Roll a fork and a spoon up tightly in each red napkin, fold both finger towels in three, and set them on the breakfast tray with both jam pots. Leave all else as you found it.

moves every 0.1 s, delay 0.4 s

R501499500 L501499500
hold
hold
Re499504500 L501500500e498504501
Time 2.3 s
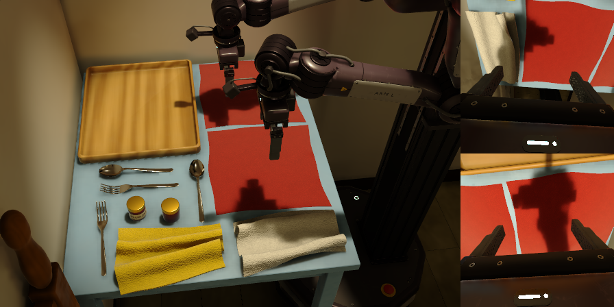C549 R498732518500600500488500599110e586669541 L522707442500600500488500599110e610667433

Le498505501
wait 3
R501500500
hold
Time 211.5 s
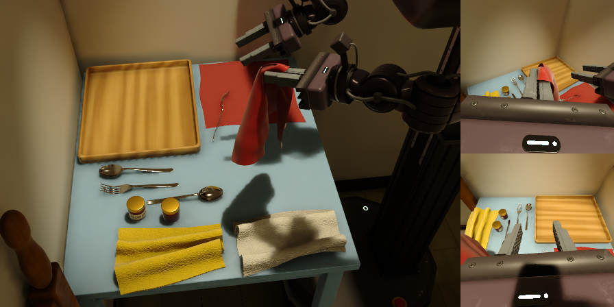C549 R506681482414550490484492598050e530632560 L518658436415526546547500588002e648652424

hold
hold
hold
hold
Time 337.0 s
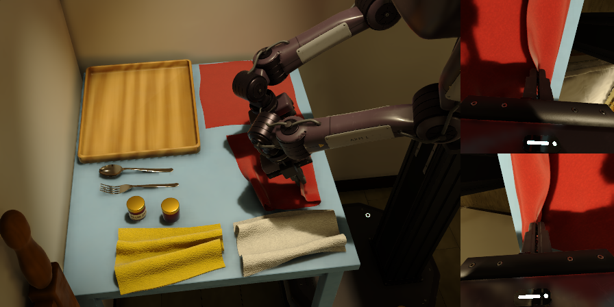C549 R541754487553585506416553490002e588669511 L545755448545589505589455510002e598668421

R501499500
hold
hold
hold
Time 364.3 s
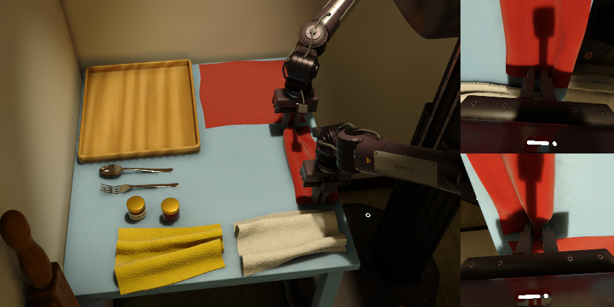C549 R541760498493600499401493488015e598660556 L554760438494600500599506511008e606662376

hold
hold
hold
hold
hold
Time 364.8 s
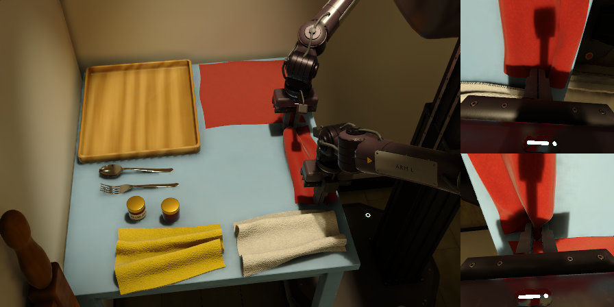C549 R541760498494600499401493488013e598660555 L554760438493600500599507511000e606662375

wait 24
L500497499
L500493499499499500506
L500490500
L500488500500500499526
L498488498501501498500
L496489496501500497540
L496492496500500497532
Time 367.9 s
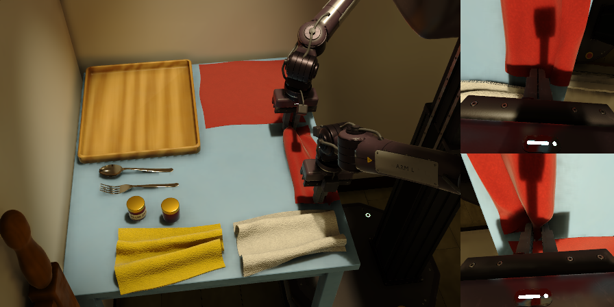C549 R541760498494600499401494488013e598660555 L554758437493600499599507512000e606661375

L496495497500500497500
L498497498
hold
hold
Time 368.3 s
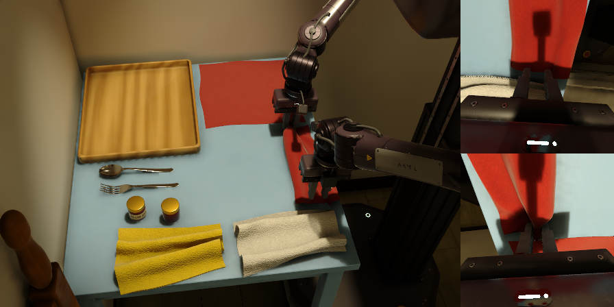C549 R541760498494600499401494488013e598660555 L553753436496600500599504511029e609662376

L501500500
hold
hold
hold
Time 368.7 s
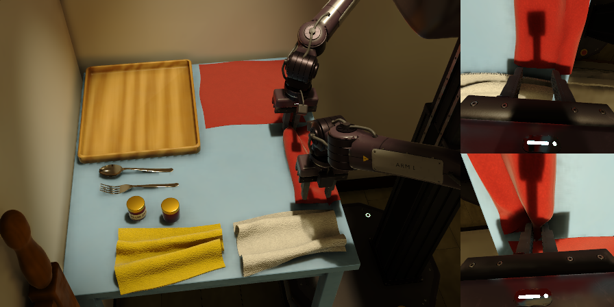C549 R541760498494600499401494488013e598660555 L552752435498600500599502511046e610662378

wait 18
L499502504500500500497
L498506508500500499500
L498508510
L499510509500500499500
L499510506
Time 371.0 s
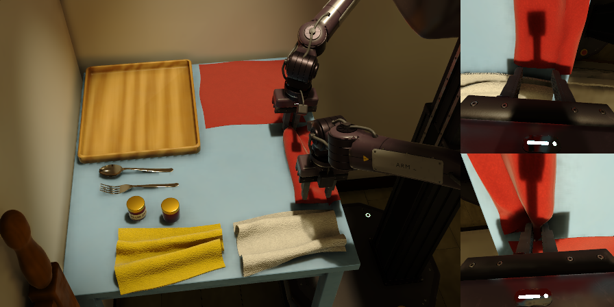C549 R541760498494600499401494488013e598660555 L552752436498600500599502511046e610662378

L500509501
L501507499
L501506500
L500504500
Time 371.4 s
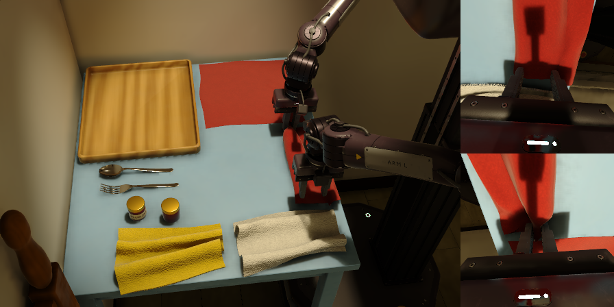C549 R541760498494600499401494488013e598660555 L551756440500600500599500511043e607664382

L501503500
hold
L501501500
hold
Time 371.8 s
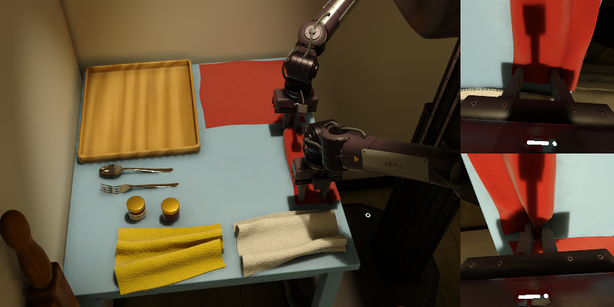C549 R541760498494600499401494488013e598660555 L551759439500600500599500512043e605664382

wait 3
L501501500500500500496
hold
L501501500500500500496
hold
hold
L502501500500500500496
hold
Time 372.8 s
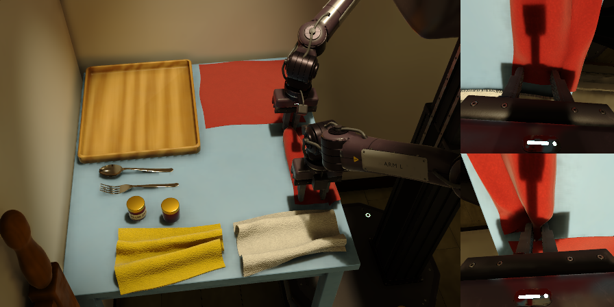C549 R541760498494600499401494488013e598660555 L551760440500600500599500511043e605665382

L502501500500500500496
hold
L501501500500500500496
hold
L501501499500500500496
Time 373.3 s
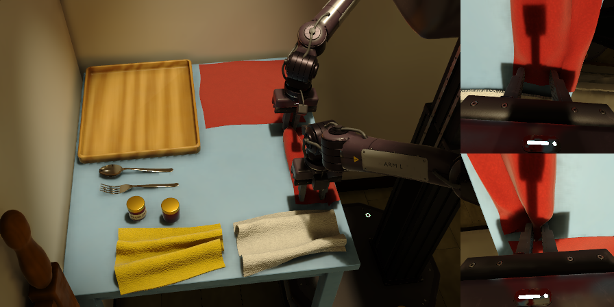C549 R541760498494600499401494488013e598660555 L551760440500600500599500512040e605665382

hold
L501501499500500500496
hold
L501502500499500500496
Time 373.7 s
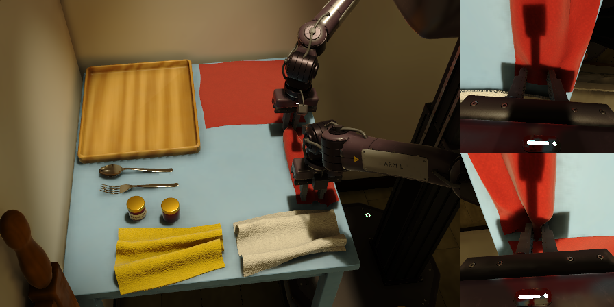C549 R541760498494600499401494488013e598660555 L551760440500600500599500511032e605665382

hold
L501501500500500500496
hold
L502502499500500500496
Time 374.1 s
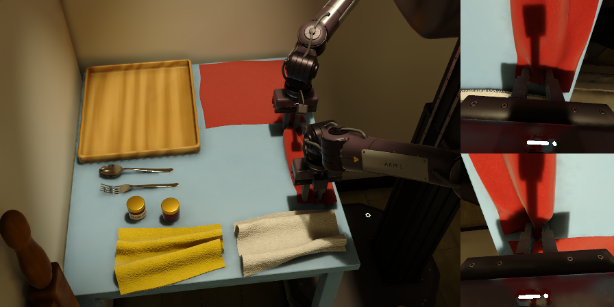C549 R541760498494600499401494488013e598660555 L551760440500600500599500511021e605665382

R501502501
L502501500500500500496
hold
L502501500500500500497
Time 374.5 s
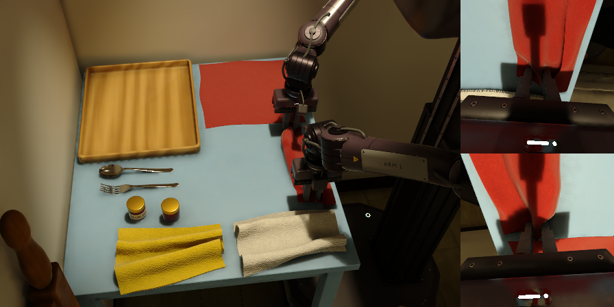C549 R541760498494600499401493488013e598660555 L551760440500600500599500511014e605665382

hold
L502501500500500499497
hold
hold
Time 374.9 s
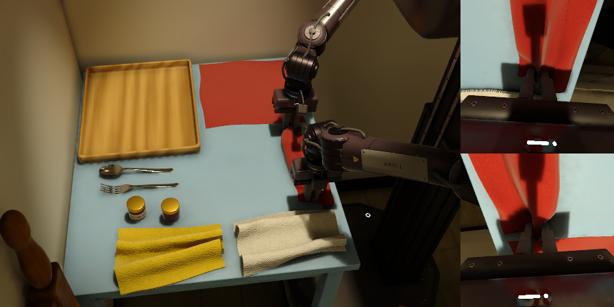C549 R541760498494600499401494488013e598660555 L551760440500600500599500512005e605665382

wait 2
R501501501 L502500499499500500505
R501500501 L502498499
R501498501 L501495500
R501496501 L501493500
R501495500500500499500 L500492500
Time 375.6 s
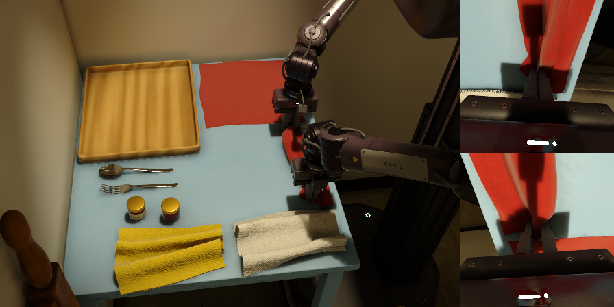C549 R541760498494600499401494488013e598660555 L551760440500600500599500512002e605665383

R501495500 L500493499
R501495500500500499500 L500493499
R501495500 L500492499
R500495500500501499500 L500492500
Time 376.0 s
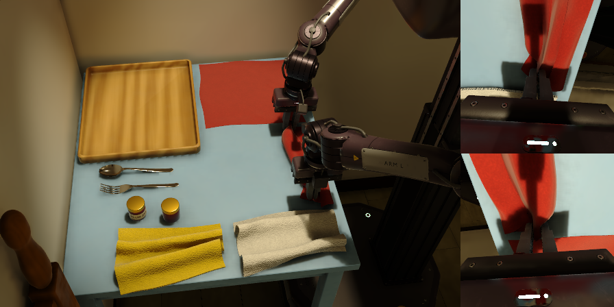C549 R541759499494600499401494488013e598660556 L551758440500600500599500512002e606665382

R500495500 L501493500
R501496500500500499500 L500494500
R501497500 L500496500
L501498500
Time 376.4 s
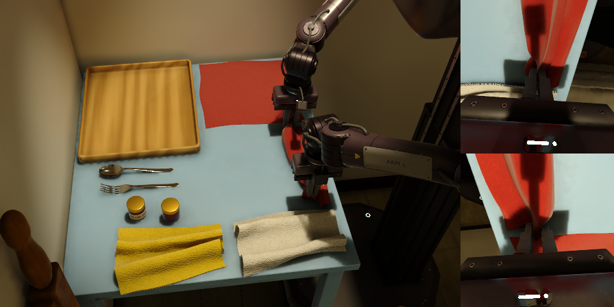C549 R541757499495600499401495488013e599660555 L550754439500600500599500512002e607664382

hold
hold
R501501500 L501502500
R501502500 L501504500
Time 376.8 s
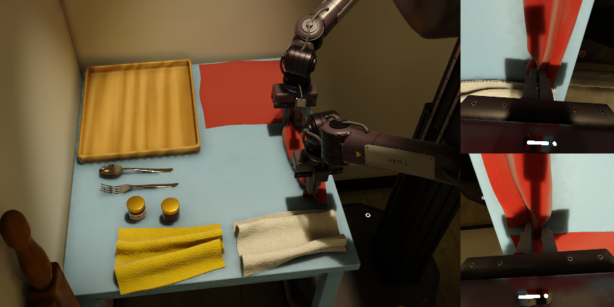C549 R541755499497600499401496488013e600660554 L550752439500600500599500512002e608664383

R501503500 L501506500
R501504500500500501500 L502507500
R501504500 L502508500
R501504499 L502509500
R500505500500500501500 L502509500
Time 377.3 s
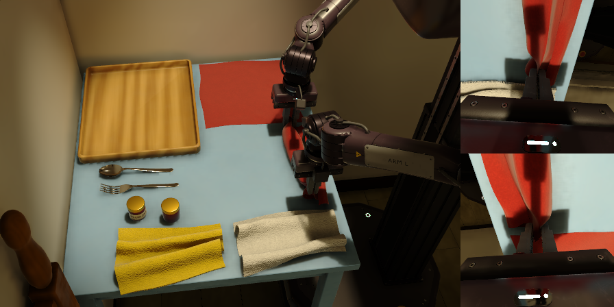C549 R541756499497600499401497489013e600660554 L550753439500600500599500512002e608664382

R501505500 L502507501
R501504500 L502506501
L501505500
R501501500
